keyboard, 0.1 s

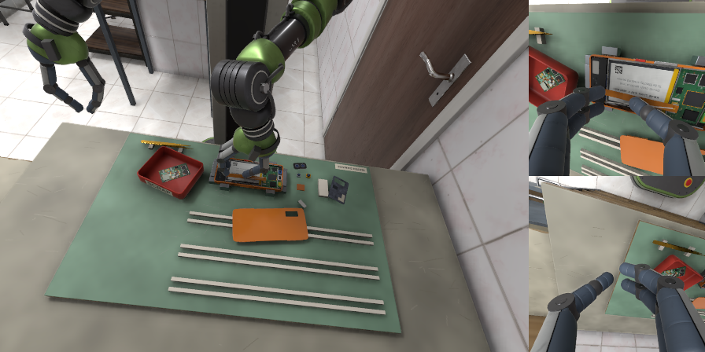R -336 407 434, 7 97 -25, 97 0 26, 8, tips 0 -13 145, 12 12 147, -12 12 147. L -2 490 350, -29 96 3, 95 29 -8, 30, tips 0 24 145, 12 -23 147, -12 -23 147. Base. Camera 1388, 10 82 57, 99 -13 0

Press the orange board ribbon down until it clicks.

L> d1 f3
